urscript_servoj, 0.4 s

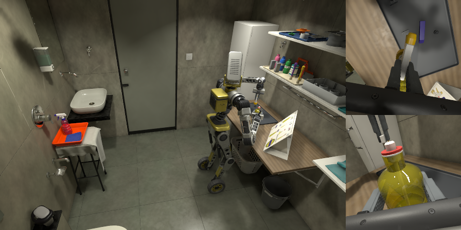R joints 1 34 -39 124 -139 17 -13, 388 -4 961, 60 80 -11, 80 -60 0, 61. L joints 82 36 -72 100 -94 104 115, 446 142 1032, 0 1 -100, 79 -61 0, 11. Torso joints 447. Base. Camera -812 -1464 2003, 17 82 -54, 98 -21 0
servoj([0.0179, 0.6003, -0.6763, 2.1686, -2.4345, 0.2996, -0.2238]) # right
rq_move(115) # right
servoj([1.4374, 0.6262, -1.2645, 1.7524, -1.6466, 1.8195, 2.0155]) # left
rq_move(230) # left
set_torso([0.447])
set_base([0.000, 0.000, 0.0000])

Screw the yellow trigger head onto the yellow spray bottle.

servoj([0.0082, 0.6414, -0.7335, 2.1325, -2.4122, 0.2044, -0.2584]) # right
rq_move(138) # right
servoj([1.6638, 0.4975, -1.3969, 1.8668, -1.4255, 1.7562, 2.0498]) # left
rq_move(255) # left
